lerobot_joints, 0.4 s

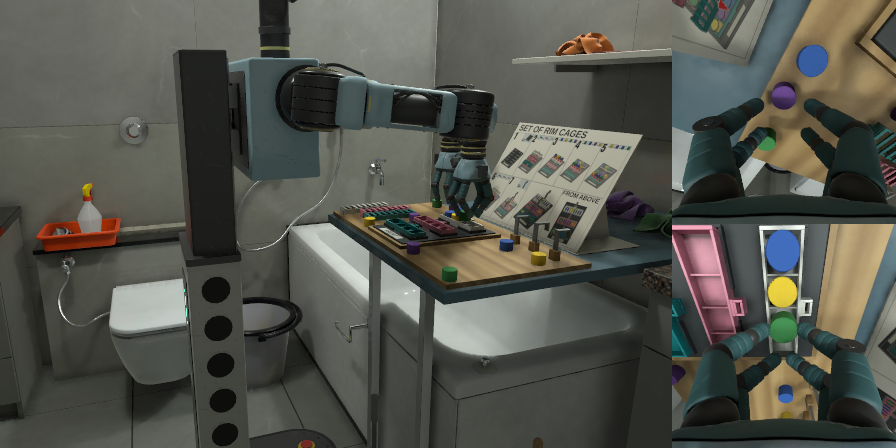R joints 84 13 -92 71 -94 84 -122, 529 -30 69, 0 0 -100, 100 1 0, 24, tips 19 -21 131, 19 20 131, -19 10 128, -19 -11 128. L joints 87 24 -101 53 -85 79 -121, 610 203 55, 0 0 -100, -87 -50 0, 41, tips 19 28 131, 19 -28 131, -19 -28 131, -19 28 131. Torso joints 723. Base. Camera -218 -1133 380, 33 91 -26, 94 -34 0
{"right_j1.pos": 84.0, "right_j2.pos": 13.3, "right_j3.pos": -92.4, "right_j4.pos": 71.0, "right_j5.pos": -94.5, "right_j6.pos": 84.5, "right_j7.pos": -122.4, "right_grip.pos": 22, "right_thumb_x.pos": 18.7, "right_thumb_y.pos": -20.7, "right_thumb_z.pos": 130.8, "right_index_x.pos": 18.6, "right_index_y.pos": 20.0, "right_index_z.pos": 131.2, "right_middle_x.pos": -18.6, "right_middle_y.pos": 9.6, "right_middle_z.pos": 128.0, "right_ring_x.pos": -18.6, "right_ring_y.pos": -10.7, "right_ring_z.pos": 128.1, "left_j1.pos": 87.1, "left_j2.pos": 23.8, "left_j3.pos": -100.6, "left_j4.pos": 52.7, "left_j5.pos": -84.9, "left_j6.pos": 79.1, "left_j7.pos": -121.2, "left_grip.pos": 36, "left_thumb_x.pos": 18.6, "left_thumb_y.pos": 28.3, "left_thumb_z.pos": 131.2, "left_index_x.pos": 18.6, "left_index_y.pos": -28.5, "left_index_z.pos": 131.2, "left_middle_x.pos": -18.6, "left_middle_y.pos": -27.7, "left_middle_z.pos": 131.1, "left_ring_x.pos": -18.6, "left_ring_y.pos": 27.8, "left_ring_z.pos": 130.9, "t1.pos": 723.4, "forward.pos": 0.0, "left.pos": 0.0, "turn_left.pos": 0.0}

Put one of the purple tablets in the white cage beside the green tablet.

{"right_j1.pos": 84.0, "right_j2.pos": 13.6, "right_j3.pos": -92.4, "right_j4.pos": 71.4, "right_j5.pos": -94.5, "right_j6.pos": 84.5, "right_j7.pos": -122.3, "right_grip.pos": 9, "right_thumb_x.pos": 18.7, "right_thumb_y.pos": -16.1, "right_thumb_z.pos": 129.8, "right_index_x.pos": 18.6, "right_index_y.pos": 13.2, "right_index_z.pos": 129.3, "right_middle_x.pos": -18.6, "right_middle_y.pos": 14.6, "right_middle_z.pos": 129.1, "right_ring_x.pos": -18.6, "right_ring_y.pos": -15.5, "right_ring_z.pos": 129.2, "left_j1.pos": 87.1, "left_j2.pos": 23.9, "left_j3.pos": -100.7, "left_j4.pos": 53.2, "left_j5.pos": -85.0, "left_j6.pos": 79.1, "left_j7.pos": -120.9, "left_grip.pos": 36, "left_thumb_x.pos": 18.6, "left_thumb_y.pos": 28.7, "left_thumb_z.pos": 131.2, "left_index_x.pos": 18.6, "left_index_y.pos": -28.3, "left_index_z.pos": 131.2, "left_middle_x.pos": -18.6, "left_middle_y.pos": -27.8, "left_middle_z.pos": 131.1, "left_ring_x.pos": -18.6, "left_ring_y.pos": 27.6, "left_ring_z.pos": 130.8, "t1.pos": 723.4, "forward.pos": 0.1, "left.pos": 0.1, "turn_left.pos": 0.0}
